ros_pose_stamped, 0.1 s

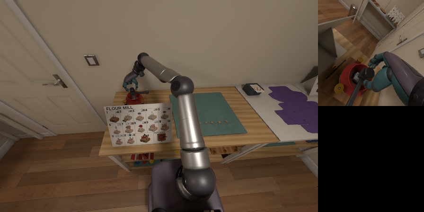R 644 302 238, 0 0 -100, -13 99 0, 44, tips 15 17 124, 24 76 125, 7 76 125, -10 40 66, -21 39 59. Base. Camera 21 149 758, 65 -5 -76, -8 -100 0
pose: {position: {x: 0.6435, y: 0.3024, z: 0.2383}, orientation: {x: 0.063, y: -0.998, z: 0.001, w: 0.002}}
gripper: {position: 0.0437}
thumb: {thumb_x: 0.0152, thumb_y: 0.0175, thumb_z: 0.1242}
index: {index_x: 0.0241, index_y: 0.0757, index_z: 0.1249}
middle: {middle_x: 0.0068, middle_y: 0.0765, middle_z: 0.1253}
ring: {ring_x: -0.0097, ring_y: 0.0400, ring_z: 0.0661}
little: {little_x: -0.0214, little_y: 0.0387, little_z: 0.0593}
base: {forward: 0.0000, left: 0.0000, turn_left: 0.000}

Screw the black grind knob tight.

pose: {position: {x: 0.6438, y: 0.3030, z: 0.2372}, orientation: {x: 0.030, y: -1.000, z: -0.003, w: 0.002}}
gripper: {position: 0.0343}
thumb: {thumb_x: 0.0152, thumb_y: 0.0224, thumb_z: 0.1242}
index: {index_x: 0.0241, index_y: 0.0718, index_z: 0.1249}
middle: {middle_x: 0.0058, middle_y: 0.0716, middle_z: 0.1253}
ring: {ring_x: -0.0098, ring_y: 0.0401, ring_z: 0.0659}
little: {little_x: -0.0212, little_y: 0.0386, little_z: 0.0593}
